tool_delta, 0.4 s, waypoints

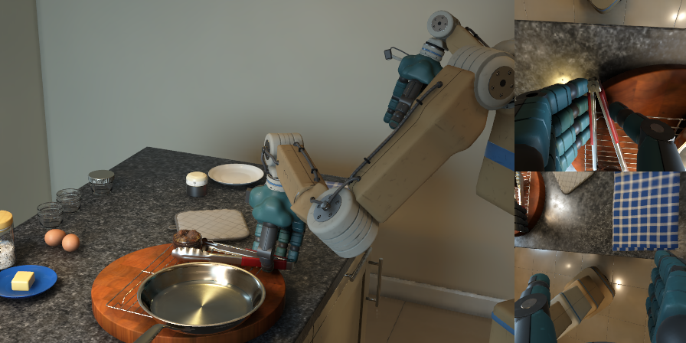R 388 627 2018, -38 91 -18, 28 30 91, 156, tips 0 -96 181, 43 93 184, 14 93 184, -14 93 184, -43 93 184. L 48 832 1630, -7 99 9, -31 6 -95, 27, tips 0 26 183, 43 -27 185, 14 -27 185, -14 -27 185, -43 -27 185. Camera 908, 1 36 93, 100 -2 0

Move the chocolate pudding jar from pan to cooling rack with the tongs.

R500500500500500500500 L512498500500500500485t500495498i500503499m500503499r500503499l500503499
